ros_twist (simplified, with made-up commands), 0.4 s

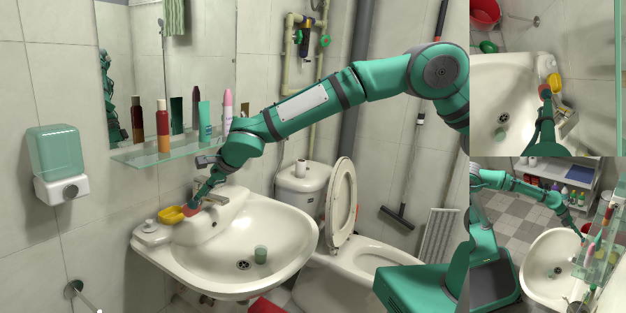R 361 678 897, 45 45 -77, 55 54 63, 0. Camera -435 643 1303, 95 -11 -31, -11 -99 2

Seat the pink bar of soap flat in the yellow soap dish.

twist: {linear: {x: 0.134, y: 0.130, z: -0.026}, angular: {x: -0.08, y: 0.12, z: -0.04}}
gripper: {position: 0.000}
